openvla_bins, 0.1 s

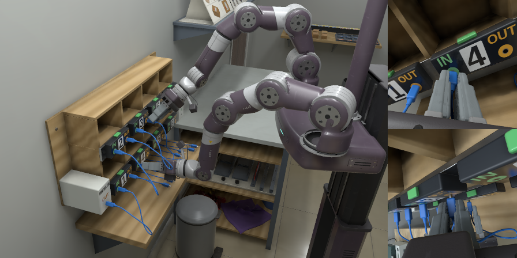R -148 -38 1293, -72 69 1, 23 22 95, 12. L -177 138 1296, -97 -4 24, 23 18 96, 12. Base. Camera 902, 3 -87 -48

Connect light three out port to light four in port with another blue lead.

126 127 129 128 128 128 1 126 127 128 128 128 128 0 128 128 128
